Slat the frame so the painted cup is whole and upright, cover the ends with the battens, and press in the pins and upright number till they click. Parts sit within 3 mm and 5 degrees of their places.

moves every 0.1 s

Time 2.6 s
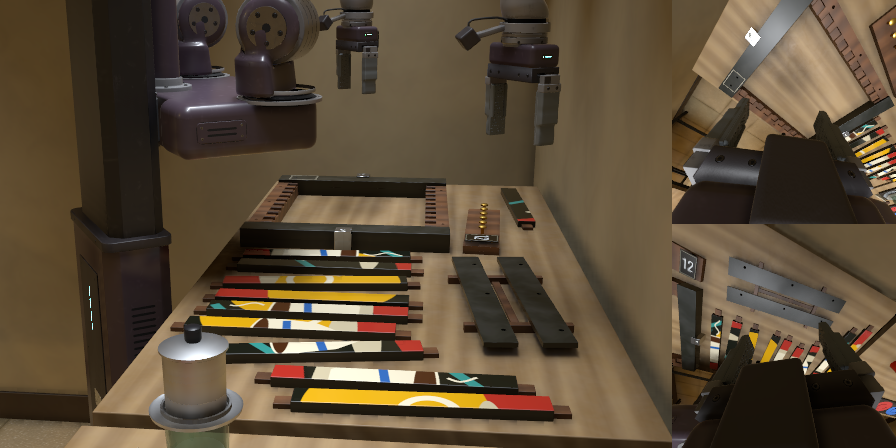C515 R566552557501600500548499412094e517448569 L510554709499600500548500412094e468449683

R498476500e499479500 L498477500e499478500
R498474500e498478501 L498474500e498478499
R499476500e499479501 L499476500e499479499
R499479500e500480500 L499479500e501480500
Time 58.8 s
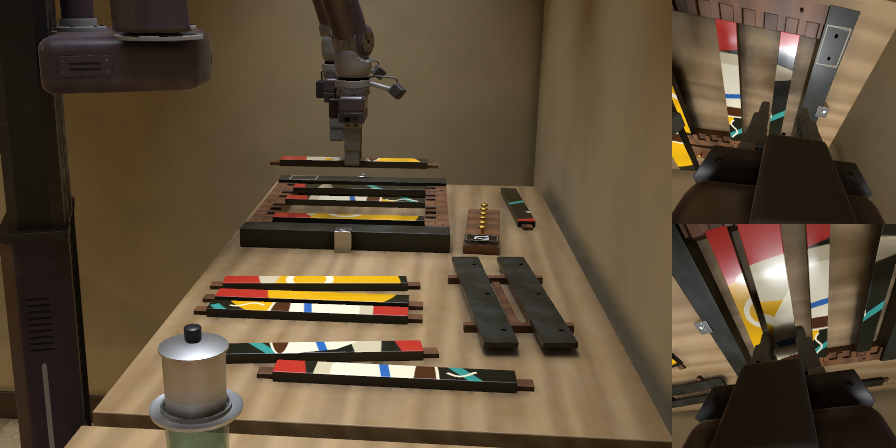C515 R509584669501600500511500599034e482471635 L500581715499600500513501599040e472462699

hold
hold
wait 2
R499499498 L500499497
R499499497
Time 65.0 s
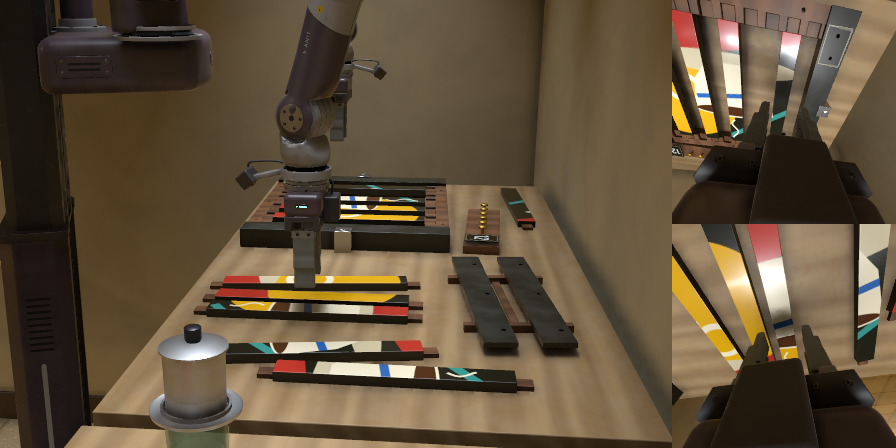C515 R491602542501600500489500401050e500475536 L500581715499600500513500599040e472462699

hold
Re504500500
hold
hold
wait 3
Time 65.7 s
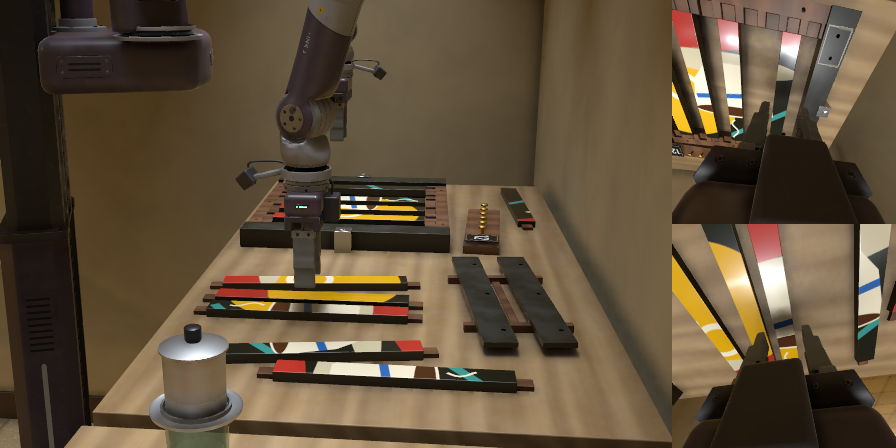C515 R491602542501600500489500401050e500476536 L500581715499600500513500599040e472462699

R499499502
hold
hold
hold
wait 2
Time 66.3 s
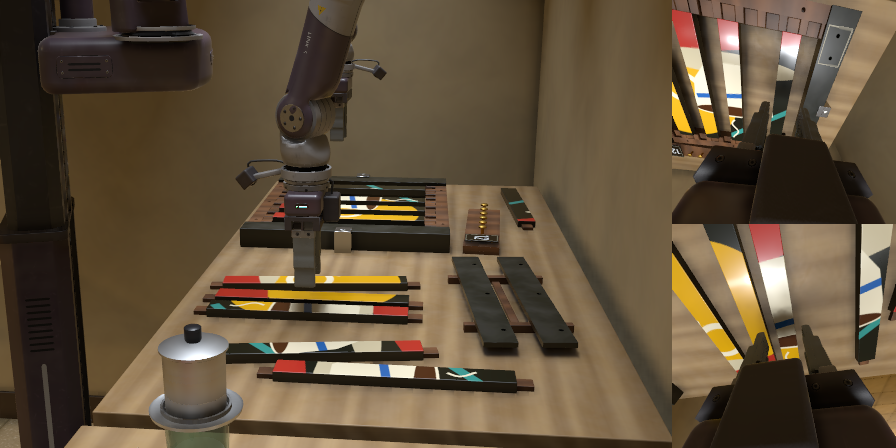C515 R491602542501600500489500401050e500476536 L500581715499600500513500599040e472462699

R499507500500500500492
R499515500
R498519501
R498520500
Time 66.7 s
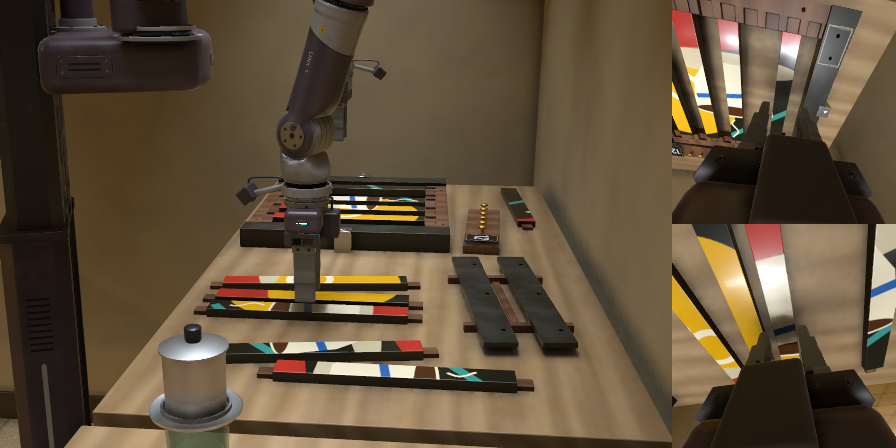C515 R491609542501600500489500401042e501482536 L500581715499600500513500599040e472462699

R499517500
R499512500
R499506500
R499502500
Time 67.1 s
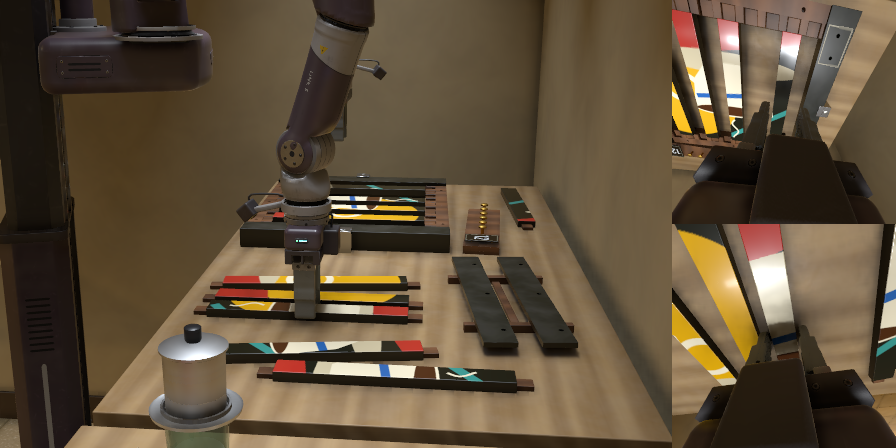C515 R491614542501600500489500401042e501488535 L500581715499600500513500599040e472462699

hold
hold
R499500500500500500460
R499500500500500500460
R499499501500500500460
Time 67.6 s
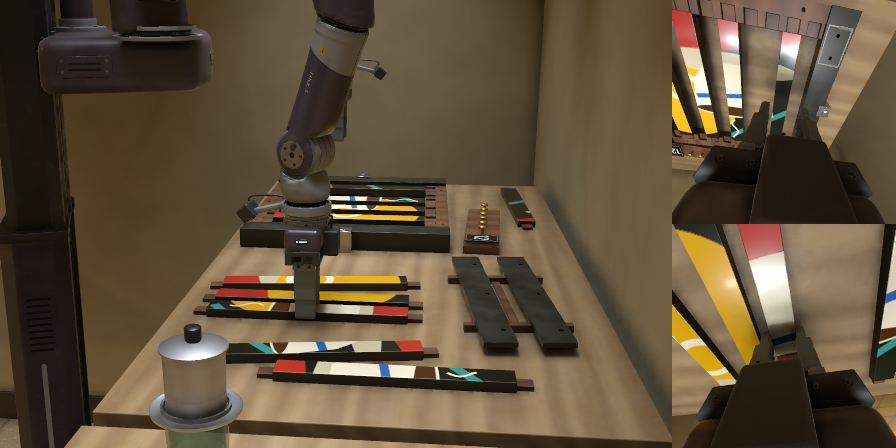C515 R491614542501600500490500401034e501488535 L500581715499600500513500599040e472462699

R499499501500500500490
R499499500500500500490
R499499500500500500490
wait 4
R499493500
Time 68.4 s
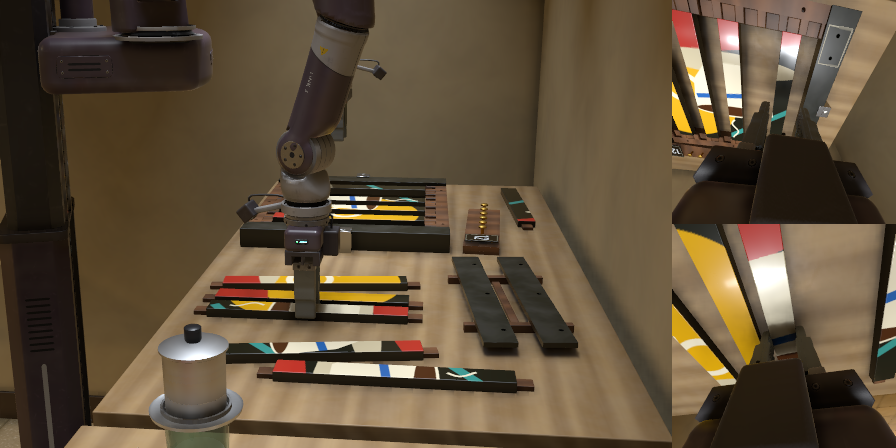C515 R491614542501600500490500401034e501488535 L500581715499600500513500599040e472462699

R499485500
R499473502500499500500
R500462506500496500500
R502456518500488500500
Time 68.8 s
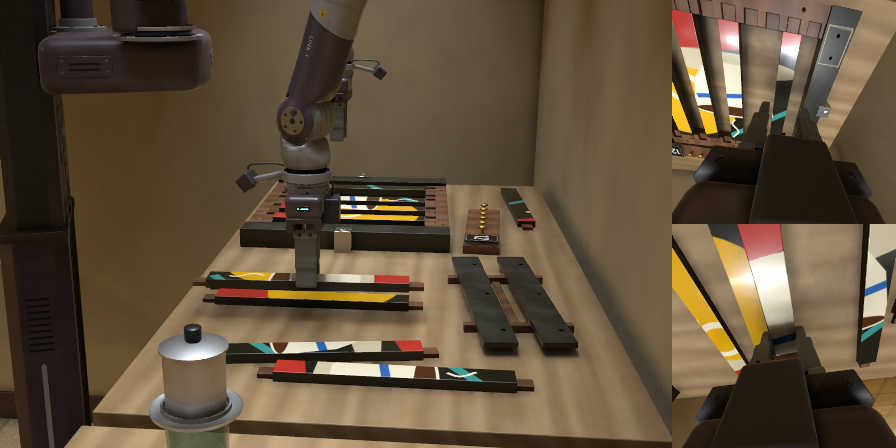C515 R491600544501600499495500400034e501477537 L500581714499600500513500599040e472462699

R503457531500479500500
R504468545500471500500
R505481554500464501500
R506490559501460501500
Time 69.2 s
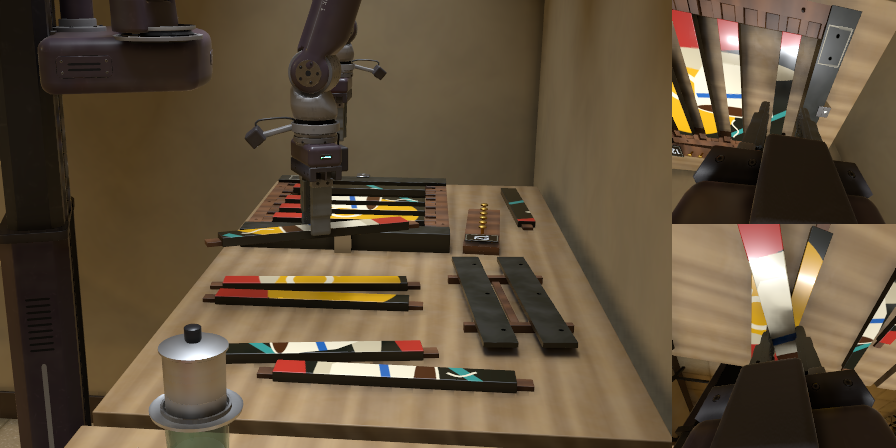C515 R494588565501600498540498408034e505463560 L500581715499600500513500599040e472462699

R506495560501460500500
R506497559501460500500
R506497560501459500500
R506497560501459500500
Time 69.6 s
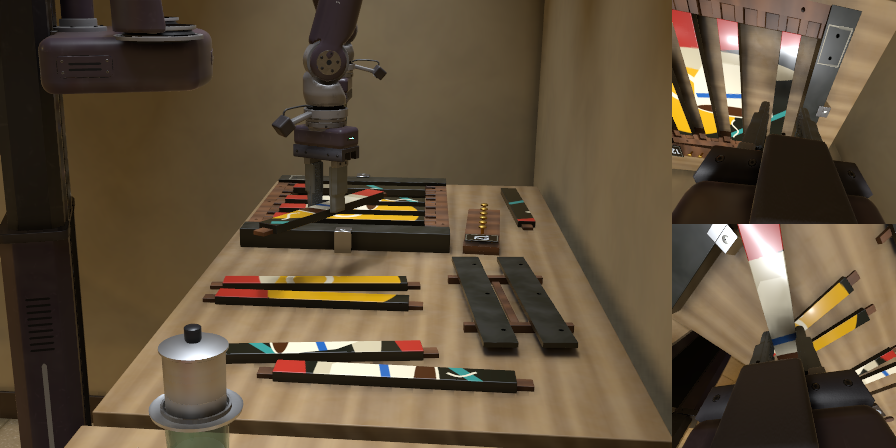C515 R497587591501600499585498448034e504461590 L500581715499600500513500599040e472462699

R507497560501459500500
R507497560501459501500
R507497557501461501500
R506497547501468500500
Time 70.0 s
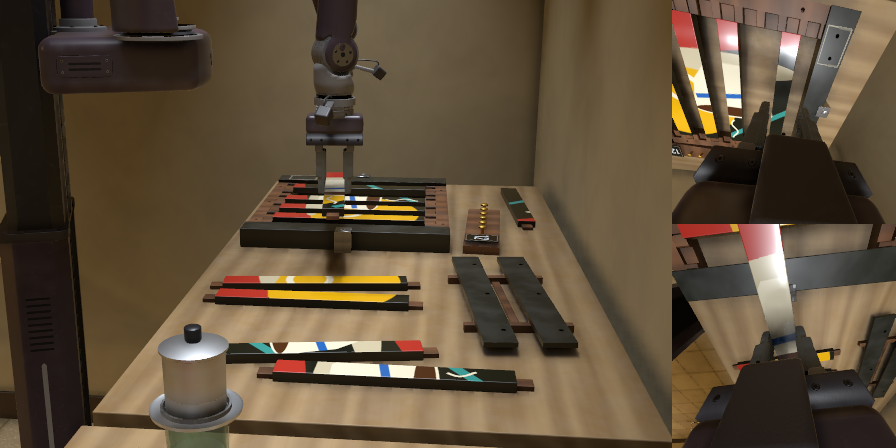C515 R501586616500600499600500504034e496459612 L500581715499600500513501599040e472462699

R505497538501475500500
R506497534501477500500
R505498536500475499500
R506497547500468499500
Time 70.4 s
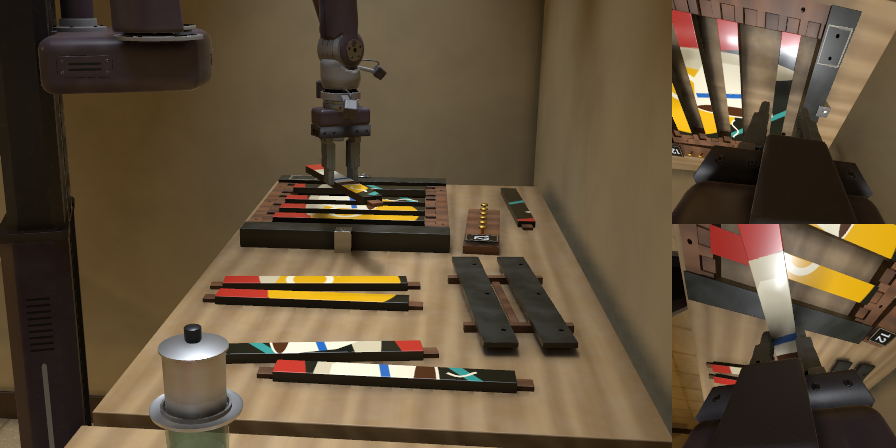C515 R503585633501600500591499542034e490460621 L500581715499600500513500599040e472462699

R506497556500463500500
R506497559501461501500
R507497559501461500500
R507497556502463500500
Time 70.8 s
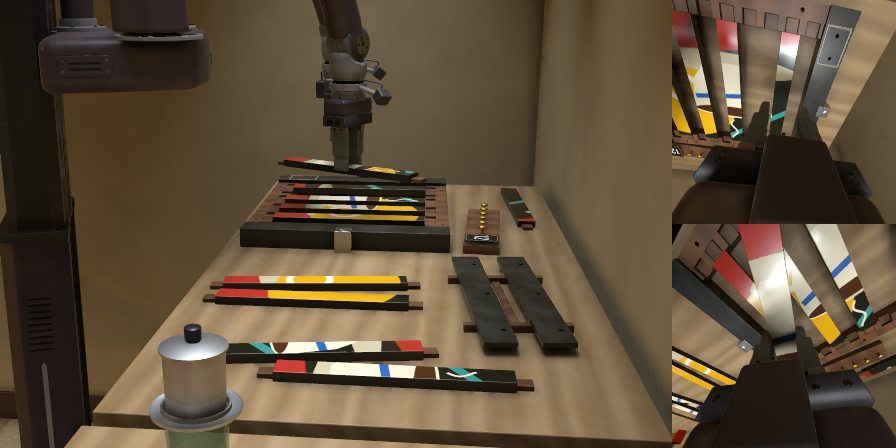C515 R507584659501600499552500585034e484466631 L500581715499600500513501599040e472462699

R506497550502466500500
R504497539501473500500
R503497528501480500500
R502498521501485500500
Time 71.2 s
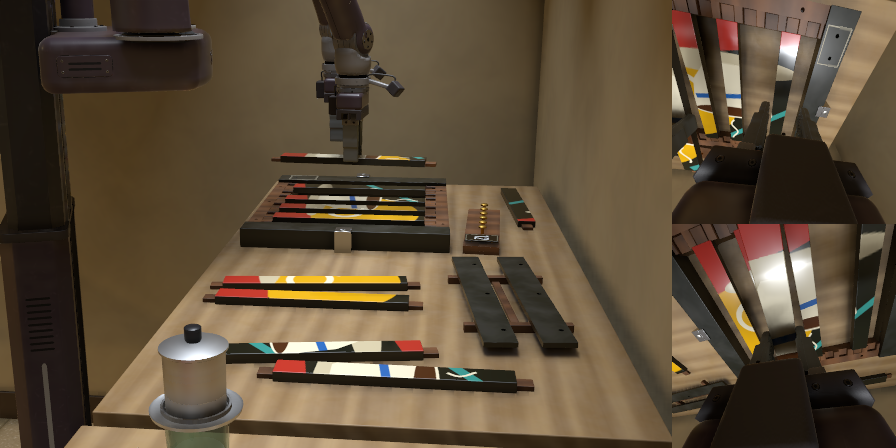C515 R509583675501600500516500599034e481473637 L500581715499600500513501599040e472462699

R501499514501491500500
R500499505501496500500
hold
hold
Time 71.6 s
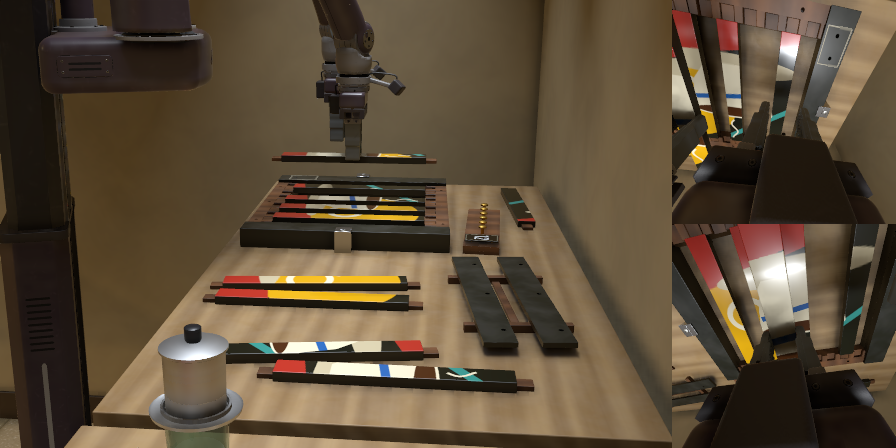C515 R509583678501600501510499600034e480476638 L500581715499600500513501599040e472462699

hold
hold
R500499498
R500499497
hold
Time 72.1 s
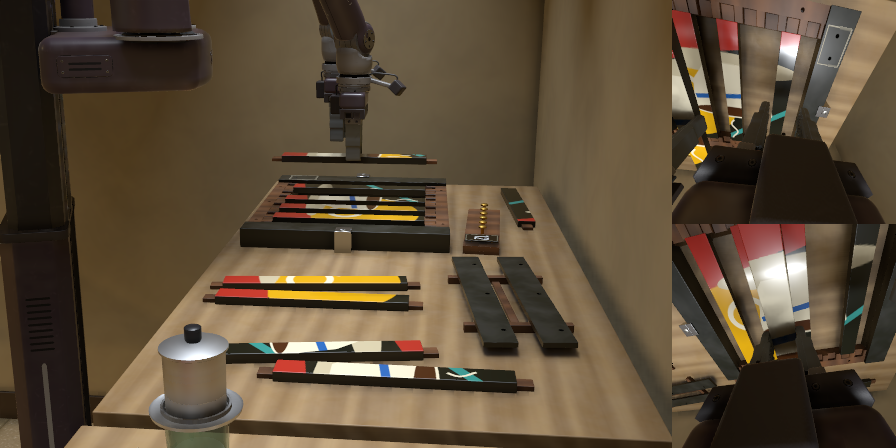C515 R509583678501600501510499599034e481476638 L500581715499600500513501599040e472462699

hold
hold
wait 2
R499509499500500499500
R500520499
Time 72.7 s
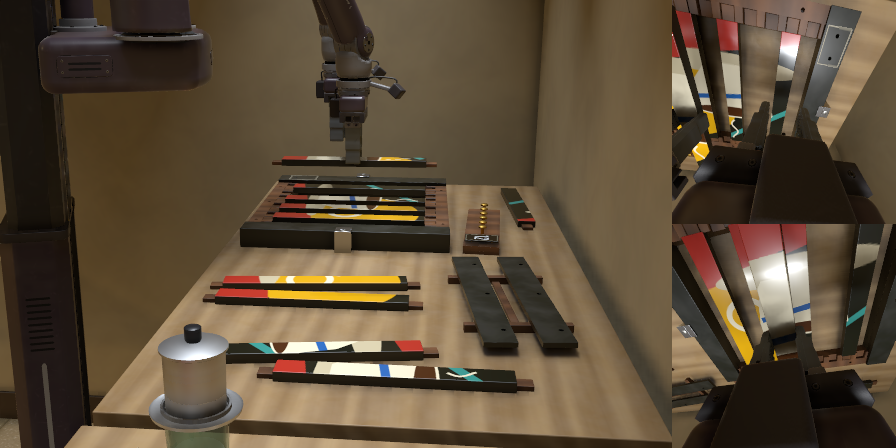C515 R509587678501600500510500599034e481477638 L500581715499600500513501599040e472462699

R501529498500501498500
R502534498
R500534499500500497500
R500528499
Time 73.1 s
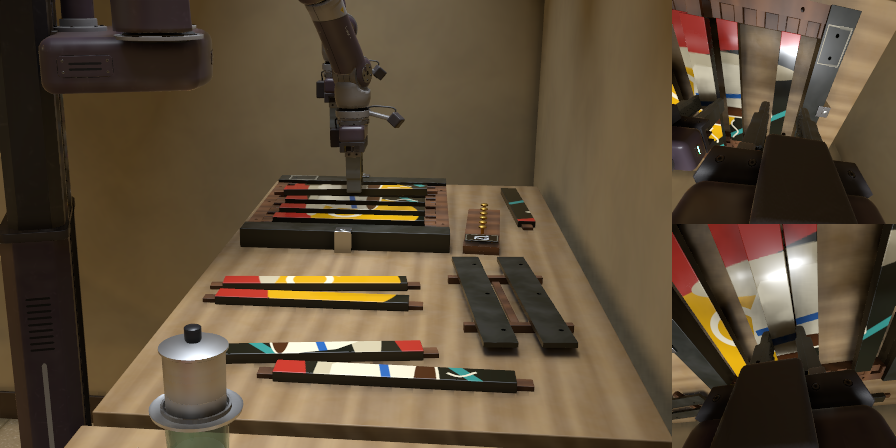C515 R510601677504600499511500599034e481490640 L500581715499600500513501599040e472462699

R499518499501500497500
R498509499501500497500
R496504499
R495502499500500500500
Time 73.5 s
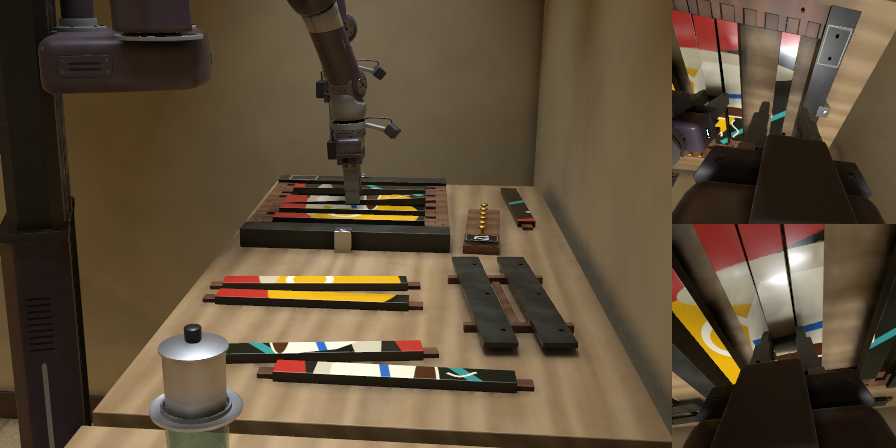C515 R509606678506600500511499599034e480495641 L500581715499600500513501599040e472462699

R496500499500500501500
R498500499500500502510
R498500499500500501507
R498499499
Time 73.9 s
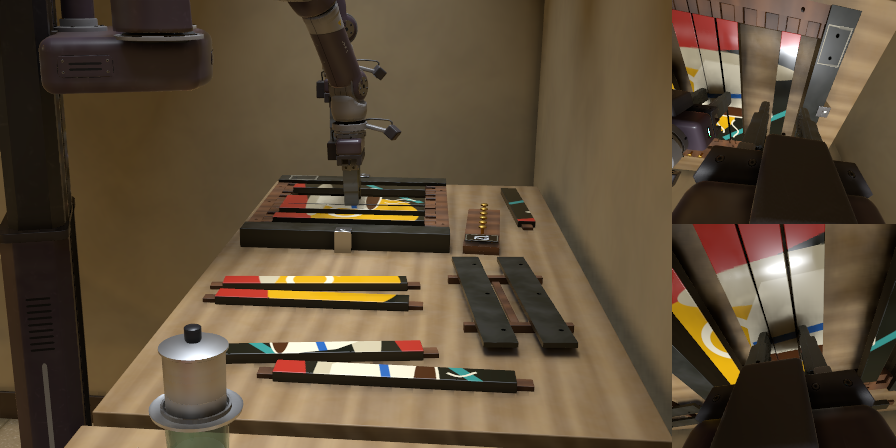C515 R509606678505600500511499599041e480496640 L500581715499600500513501599040e472462699

hold
hold
hold
hold
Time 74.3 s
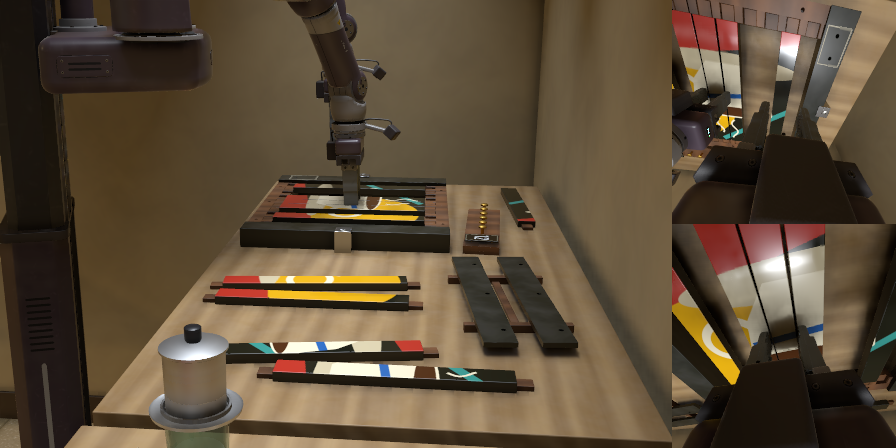C515 R509606678505600500511499599041e480496640 L500581715499600500513501599040e472462699

hold
hold
R499492499500500501500
R498485496500502502500
R496479485501510503500
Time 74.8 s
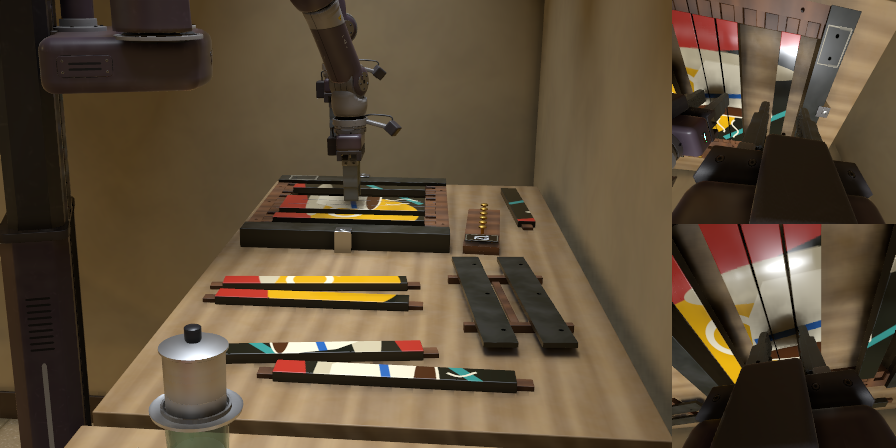C515 R509603677503600500512500599041e481492640 L500581715499600499513501599040e472462699

R495476472501520503503
R494484456500532502500
R492494443500541501500
R491498437500544500500
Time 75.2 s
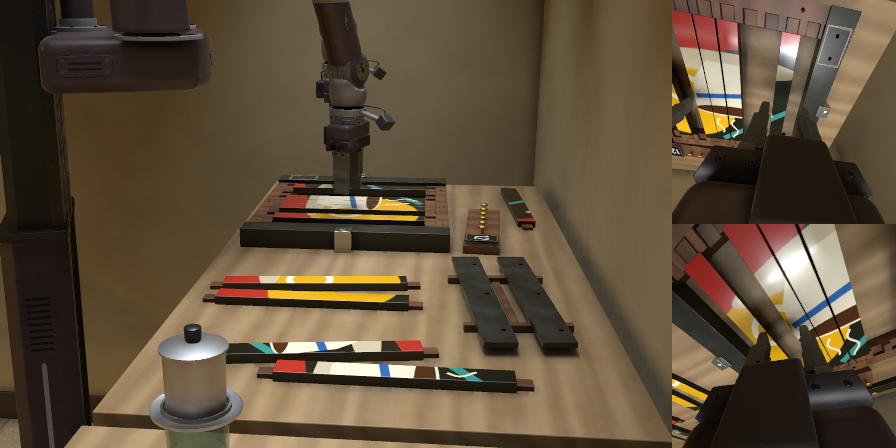C515 R506597660501600501554498584044e485477634 L500581715499600499513501599040e472462699

R491499437499545500500
R491500437499546500500
R492500440499544500503
R493499448499537501500
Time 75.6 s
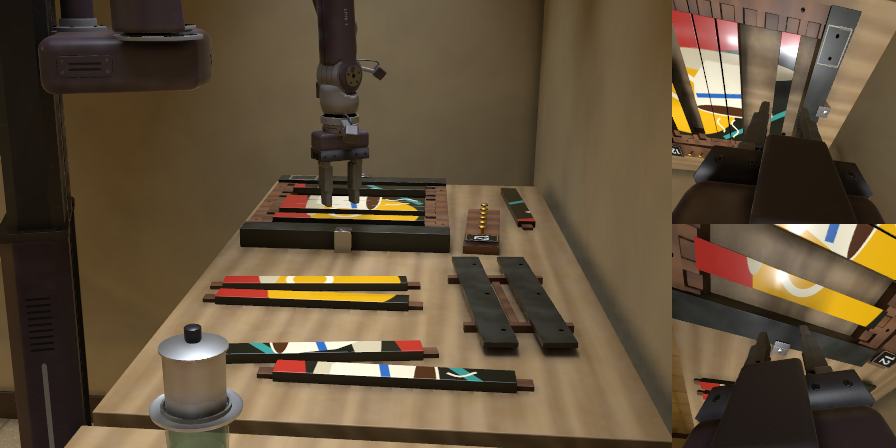C515 R502597633501600501595498532046e492471624 L500581715499600499513501599040e472462699

R494499458499530500500
R495500463500527500500
R494500457499531500500
R492500446499539500500
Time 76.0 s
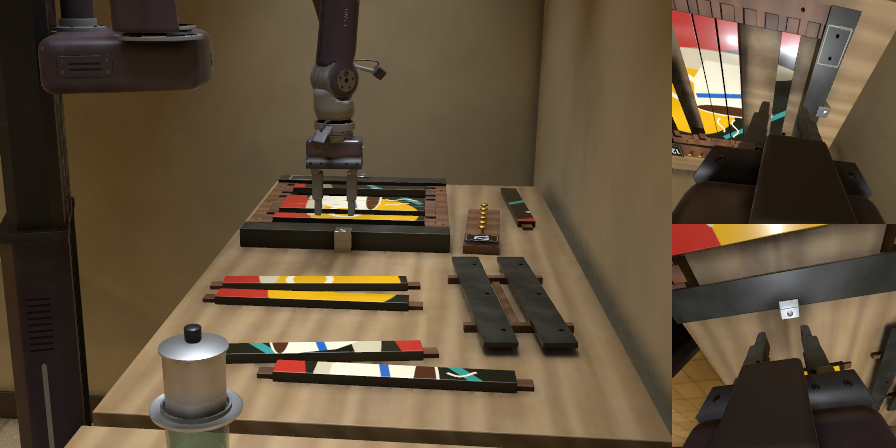C515 R500597615501600501599499486047e497470613 L500581715499600499513501599040e472462699

R491500440500544500500
R491499438500545500503
R491500438499545500500
R492500439499545500500
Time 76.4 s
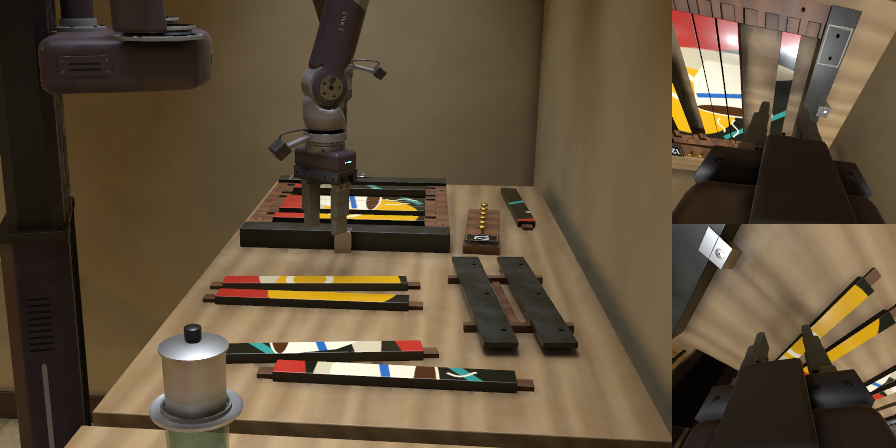C515 R496597588501600501568500427050e505471589 L500581715499600500513501599040e472462699

R492500440499544500500
R492500442499543500500
R492503448499538500500
R494506458498531500500
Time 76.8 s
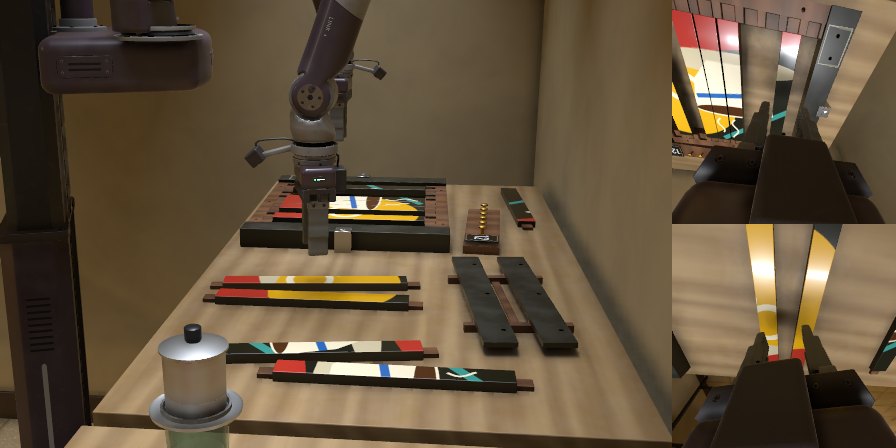C515 R493598563501600501511501401050e505472560 L500581715499600500513501599040e472462699

R497509471498522500500
R498510485499511500500
R499507494499504500500
hold
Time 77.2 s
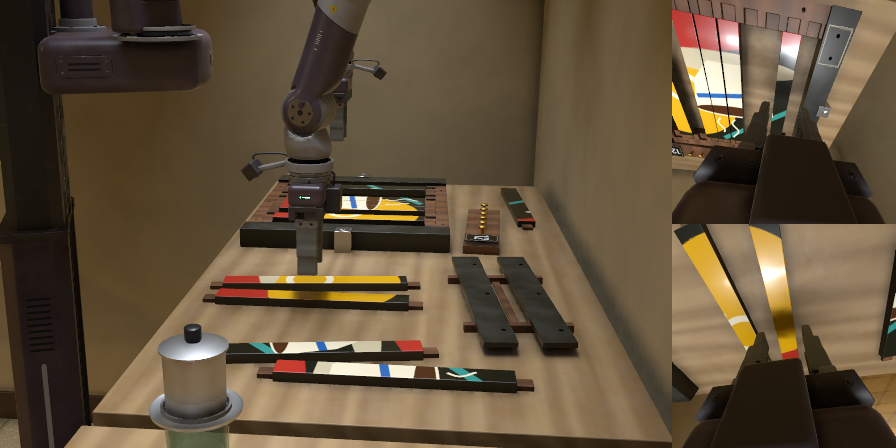C515 R492602555501600500490500401050e503476550 L500581715499600500513500599040e472462699

hold
Re472495509
hold
R500499500
R500499501
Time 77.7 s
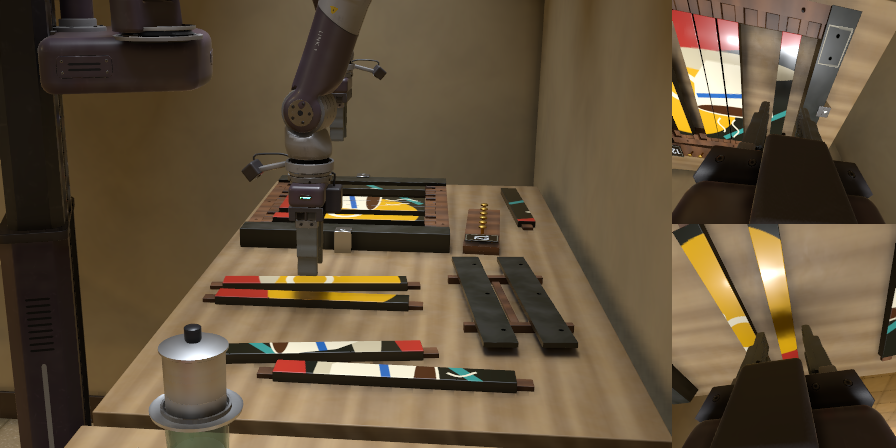C515 R492602555501600500490500401050e503476551 L500581715499600500513500599040e472462699

R500499501
hold
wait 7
R498500500
hold
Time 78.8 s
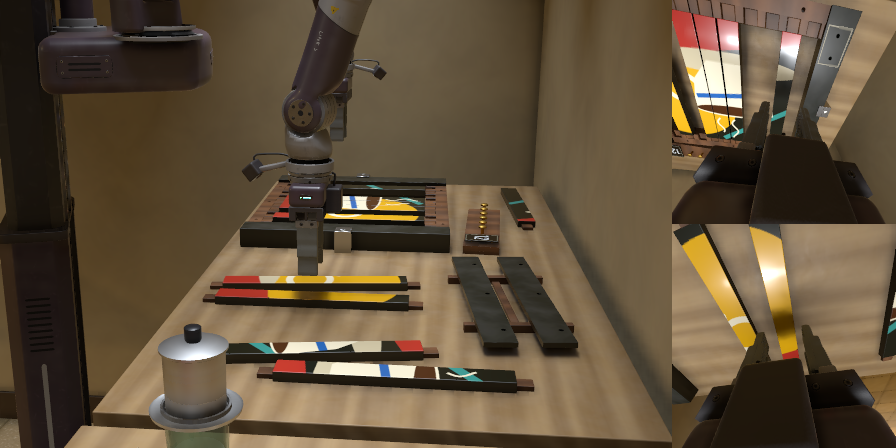C515 R492602555501600500490500401050e504476551 L500581715499600500513500599040e472462699

R499499500
hold
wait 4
R500507500500500499492
R500515500
